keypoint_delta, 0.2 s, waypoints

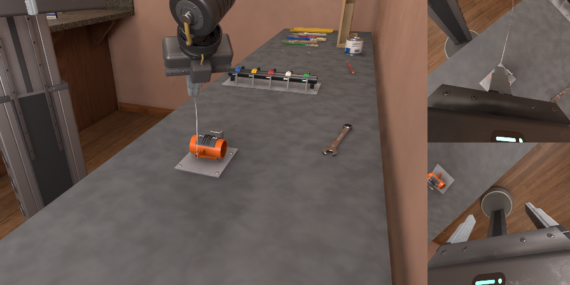R -318 42 500, 0 100 0, -75 0 -66, 110. L -43 202 627, -14 80 59, 98 0 22, 0. Camera 354, -1 45 89, 100 2 0

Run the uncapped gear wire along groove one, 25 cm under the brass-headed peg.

R500499500 L496501504524500501524500507
